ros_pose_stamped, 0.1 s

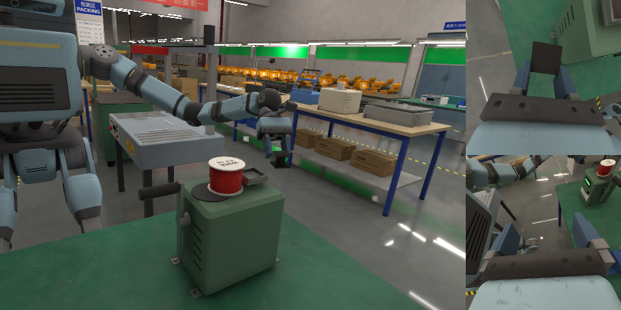R 425 -115 441, 5 96 -27, 100 -6 0, 94. L 759 617 227, 62 -24 -74, -36 -93 0, 43. Camera 1312 87 473, -78 53 -33, 54 84 6
right_pose: {position: {x: 0.4253, y: -0.1146, z: 0.4408}, orientation: {x: -0.579, y: -0.548, z: -0.439, w: 0.414}}
right_gripper: {position: 0.0940}
left_pose: {position: {x: 0.7588, y: 0.6168, z: 0.2273}, orientation: {x: 0.918, y: -0.170, z: 0.352, w: 0.065}}
left_gripper: {position: 0.0431}

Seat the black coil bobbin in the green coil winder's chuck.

right_pose: {position: {x: 0.4255, y: -0.1146, z: 0.4406}, orientation: {x: -0.579, y: -0.548, z: -0.439, w: 0.414}}
left_pose: {position: {x: 0.7642, y: 0.5927, z: 0.2683}, orientation: {x: 0.925, y: -0.126, z: 0.355, w: 0.048}}
left_gripper: {position: 0.0381}
